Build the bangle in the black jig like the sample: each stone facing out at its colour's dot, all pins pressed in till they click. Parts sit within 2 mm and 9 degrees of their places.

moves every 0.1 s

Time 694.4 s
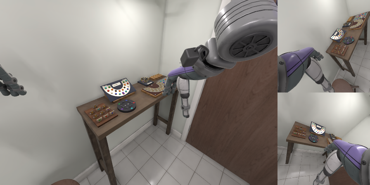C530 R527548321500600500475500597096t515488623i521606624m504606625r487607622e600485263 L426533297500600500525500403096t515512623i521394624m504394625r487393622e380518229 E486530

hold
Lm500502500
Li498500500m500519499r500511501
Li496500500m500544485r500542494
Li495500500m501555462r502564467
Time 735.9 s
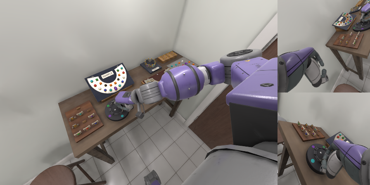C552 R479621320488599504410487541000t517538606i519551608m506545563r490542556e578554320 L387595258500600500514500401004t518467607i518439608m506457574r490460566e394528162 E466552

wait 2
Rt501505498i501495497
Rt500501500i500499500
Rt500499500i500501500
Rt500498500i500502500
Rt500497500i500503500
Rt500497500
Rt500495501i499508500m500499503r500499503
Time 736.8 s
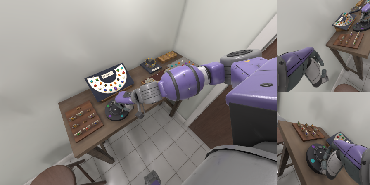C552 R479621320488599504410487541000t517535606i519555608m506545563r490542556e578554319 L387595257500600500514500401004t518467607i518439608m506457574r490460566e394528162 E466552

Rt500497500m500499507r500499505
Rt500499500i499505500m500499509r500498507
Rr500499506
R500497500m500500505r500499505 L502501502
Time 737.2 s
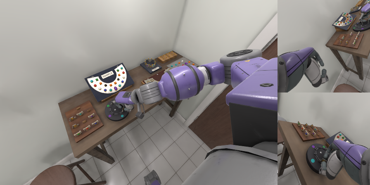C552 R479621320488599504410487541004t517533606i518561608m506543572r490540564e578554320 L387595258500600500514500401004t518467607i518439608m506457574r490460566e394528162 E466552

R500488500m500500502 L508503508500499500500
R500474500500500499500m500500502 L516507517500497500500
R501457501 L526511527501493500500
R506450505499501498500 L532513534501489500500
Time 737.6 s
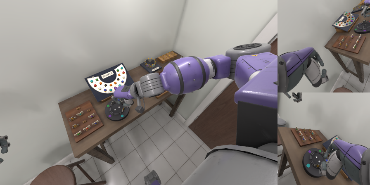C552 R479608320489599504410488541004t517533606i518561608m506543574r490540566e579550320 L395598266500600500521500402004t518467607i518439608m506457574r490460566e392534167 E466552

R519451513498503497500 L536514537502484501500
R532462522498504496500 L536514538502480501500
R545478530498504495500 L537514539503478502500
R550493534498504495500 L536513538503478502500e508553560
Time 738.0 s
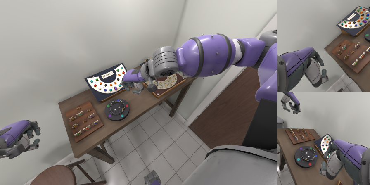C552 R493595330495600502411495546004t517533606i518561608m506543574r490540566e590538316 L409604281499600503546503411004t518467607i518439608m506457574r490460566e390554185 E466552

R554499537498504496500 L537514539503479502500e516550565
R552500535498504496500 L535516538502482502500e522544563
R546501530499503497500 L531520532501487501500e524535550
R537500524 L523521523501492501500
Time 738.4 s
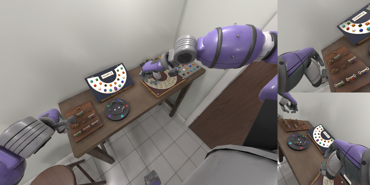C552 R513595343499600500413499550004t517533606i518561608m506543574r490540566e602531306 L423611295496600505565506424004t518467607i518439608m506457574r490460566e397572209 E466552

R526500516500501499500 L512519512
R513500509 L504513503
L500506500500500500500
R501500501
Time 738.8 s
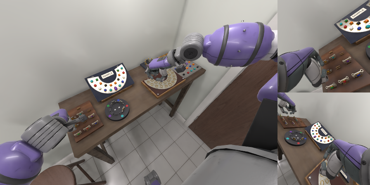C552 R518595347500600500414500551004t517533606i518561608m506543574r490540566e604529302 L425615297495600505567507426004t518467607i518439608m506457574r490460566e401576213 E466552

hold
L500500500
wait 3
Rt500500501i500501501
Rt501494507i499508509m499501508
Rt500480516i498522516m499507527
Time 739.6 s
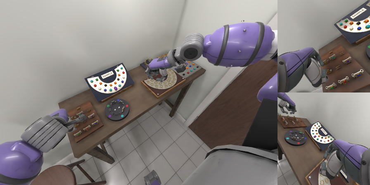C552 R519595347500600500414500551006t517532608i518563611m506543576r490540566e604529302 L425615297495600505567507426004t518467607i518439608m506457574r490460566e401576213 E466552

Rt502464517i501535515m498532546
Rt500464509i506535506m501554541
Rt498475501i503520500m501551523
Rt497488498i505509499m501532505
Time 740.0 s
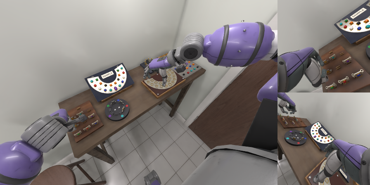C552 R519595347500600500414500551089t518493624i521604625m506590625r490540566e604529302 L425615297495600505567507426004t518467607i518439608m506457574r490460566e401576213 E466552

Rm501516500
hold
hold
hold
hold
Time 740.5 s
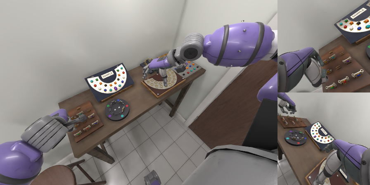C552 R519595347500600500414500551096t515488623i524604625m507606625r490540566e604529302 L424615297495600505567507426004t518467607i518439608m506457574r490460566e401576213 E466552

Rt500510501i500495500m500494500 L500507501
Rt500516501i500489500m500488500 L501513501
Rt499515501i500490500m500488500 L501516500
Rt499512500i500494499m500488500 L500514500
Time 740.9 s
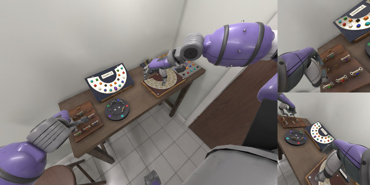C552 R519595347500600500414500551077t515502624i524593626m507596625r490540566e604529302 L425620298495600505567507426004t518467607i518439608m506457574r490460566e402578212 E466552

Rt500513500i500493499m500488500 L500509500
Rt500514500i500489500m500488500
Rt500513500i500489500m500488500
Rt500510500i500488500m500488500
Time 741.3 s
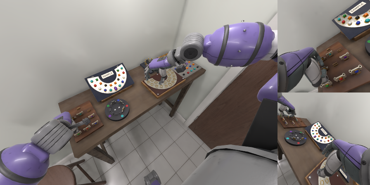C552 R519595347500600500414500551050t515517624i524583626m506581625r490540566e604529302 L425622298495600505567507426004t518467607i518439608m506457574r490460566e403578212 E466552

Rt500509500i500488500m500488500
Rt500508500i500488500m500488500
Rt500509500i500488500m500488500
Rt500502499i500497499m500498499
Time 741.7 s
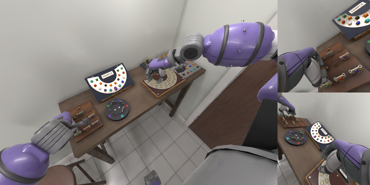C552 R519595347500600500414500551025t515528625i524568626m506566625r490540566e604529302 L425622298495600505567507426004t518467607i518439608m506457574r490460566e403578212 E466552

Rt502517495i499491498m499492497r500501498
Rt500502500i500496500m500498500r500500501 Lt500496500i501503500
Rt501509498i499495499m500495499r500500499 Lt500495500i501505500
Rt502520491i499489496m500489495r500500498
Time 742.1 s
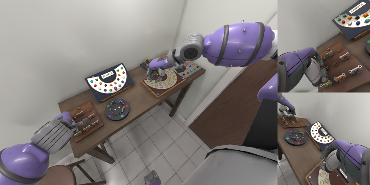C552 R519595347500600500414500551011t516535623i523562625m506561624r490540566e604529302 L425622298495600505567507426000t518464607i519442608m506457574r490460566e403578212 E466552

Rt500499500i500499500m500499500r500500501 Li500505500
Rt501507497i500495499m500496499r500500499 Li500505500
Rt498486506i501505503m500507504r500500502 Lt500499500i500505500
Lt500498500
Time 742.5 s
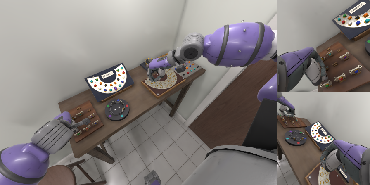C552 R519595347500600500414500551000t516543621i523557624m506557623r490540565e604529302 L425622298495600505567507426000t518462607i519447608m506457574r490460566e403578212 E466552

Rt499489504 Lt500499498i500502498
Lt501495496i501505496m500500497r500500498
Lt501492494i502508494r500500497
L500498500t501492495m500500497
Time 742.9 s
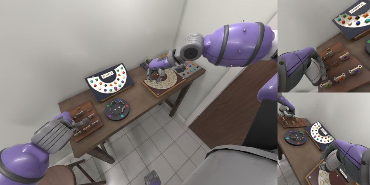C552 R519595347500600500414500551014t515532625i524562626m506562625r490540566e604529302 L425622298495600505567507426000t518462606i519448607m506457572r490460564e403578212 E466552

L500490500t501491496m500500497r500500497
L502480501500501500500m500500497r500500497
L508471506500507500500m500500497e492489509
L517470510501516500500m500500497r500500497e491486511
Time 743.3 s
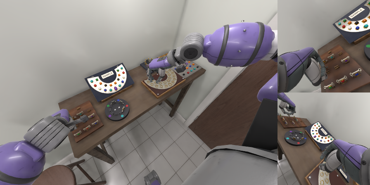C552 R519595347500600500414500551015t515532625i524562626m506562625r490540566e604529302 L426615298496600506564507423000t518461606i519448607m507456569r490460561e401576214 E466552

L523481514501526500500
L526493515501533500500i502508495m500500497r500499497
L524499515501537500500
L522500514501538500500m500500497r500499498
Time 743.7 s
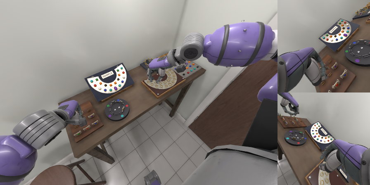C552 R519595347500600500414500551015t515532625i524562626m506562625r490540566e604529302 L436610304498600508526508404000t518461606i519448608m507456565r490459558e398571216 E466552

L522501513501540499500e490482504
L521500512501540499500e490480508
L520500512502540499500m500499499r500499499e492479514
L521500513501540498500e496481521
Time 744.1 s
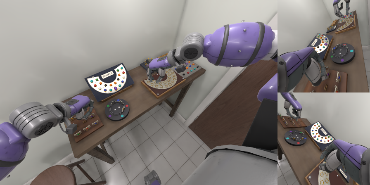C552 R519595347500600500414500551015t515532625i524562626m506562625r490540566e604529302 L445610309503600509471509405000t518461606i519448608m507456563r490458557e395564219 E466552

L521500514501540498500
L522500515501539498500
L524501517501538499500
L526503517501535499500
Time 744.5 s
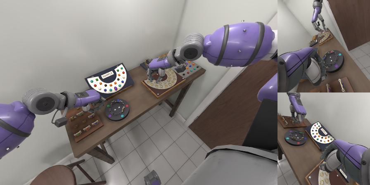C552 R519595347500600500414500551015t515532625i524562626m506562625r490540566e604529302 L454610315509599506426511433000t518461606i519448608m507455563r490457556e397559232 E466552

L525510515501529498500
L520519511501520499500
L512520506500510499500
L504515502500503500500
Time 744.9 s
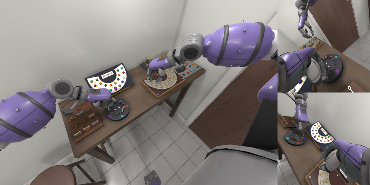C552 R519595346500600500414500551015t515532625i524562626m506562625r490540566e604529302 L462616320512599504410513459000t518461606i519448608m507455563r490457556e406563243 E466552

hold
hold
hold
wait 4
L500501500
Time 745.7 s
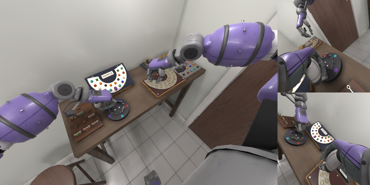C552 R519595347500600500414500551015t515532625i524562626m506562625r490540566e604529302 L462618320512599504410513459000t518461606i519448608m507455563r490457556e406564243 E466552

L500502500500501500500
L500503499
L500504499
L500505500
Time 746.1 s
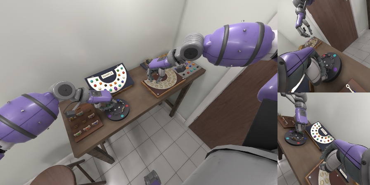C552 R519595347500600500414500551015t515532625i524562626m506562625r490540566e604529302 L462619320512599504409513459000t518461606i519448608m507455563r490457556e407565243 E466552

L500506500
L500506500
L500505500
hold
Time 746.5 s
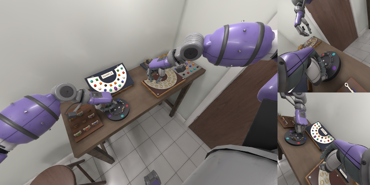C552 R519595347500600500414500551015t515532625i524562626m506562625r490540566e604529302 L462621320512599504409513460000t518461606i519448608m507455563r490457556e407566243 E466552

hold
L500500500
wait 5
Lt501495497i501505497
Lt500499500i500501500
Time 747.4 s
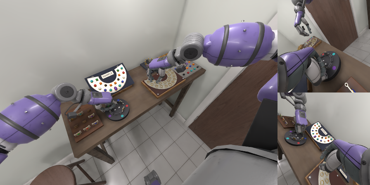C552 R519595347500600500414500551015t515532625i524562626m506562625r490540566e604529302 L462621320512599504409513459000t518461606i519448608m507455563r490457556e407566243 E466552

Lt500501500i500499500
Lt500502500i500498500
Lt500503500i500498500
Lt500503500i500497500
Lt500505500i499493500m500501503r500501503
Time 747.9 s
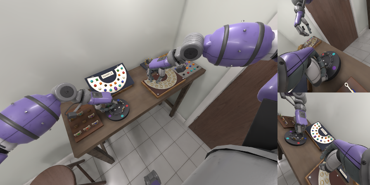C552 R519595347500600500414500551015t515532625i524562626m506562625r490540566e604529302 L462621320512599504409513459000t518464606i519445608m507455563r490457556e407566243 E466552

Lt500503500m500500506r500501505
Lm500500506r500501505
Lm500500506r500501506
L500497500m500500505r500501505
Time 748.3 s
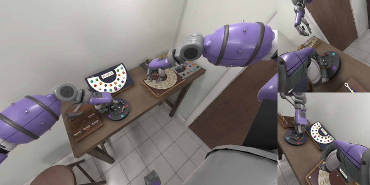C552 R519595347500600500414500551015t515532625i524562626m506562625r490540566e604529302 L462621320512599504409513459004t517467606i518439608m507456569r490459562e407566243 E466552

L500488500m500501504r500501504
L496478499500497500500m500500502
L487473496500490500500m499500502
L477475493500481501500
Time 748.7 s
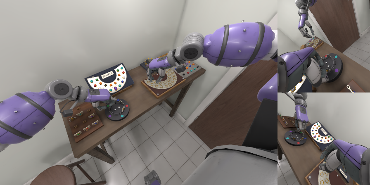C552 R519595347500600500414500551015t515532625i524562626m506562625r490540566e604529302 L460614319512599504412513454004t517467606i518439608m506457573r490460566e404563241 E466552

L471485490500472501500m500500501
L470495490499466501500
L472500491499463501500
L475500492499462500500
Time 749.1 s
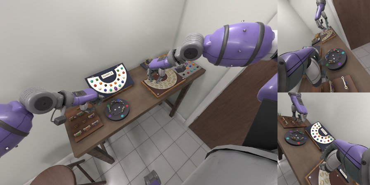C552 R519595347500600500414500551015t515532625i524562626m506562625r490540566e604529302 L448610316507599508440511421004t517467606i518439608m506457574r490460566e395559228 E466552

L476501492499461500500
L477500493499461501500
L476500493499461501500
L476500494499461501500
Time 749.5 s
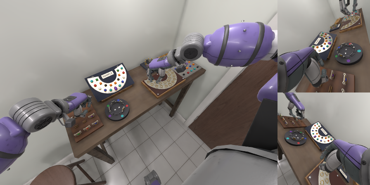C552 R519595347500600500414500551015t515532625i524562626m506562625r490540566e604529302 L439610312502600509489509401004t517467606i518439608m507457574r490460566e395564220 E466552

L475500494499461500500e507513498
L474500493499462500500e507510502
L471500492499462501500e507509504
L470503491499465501500e507509504
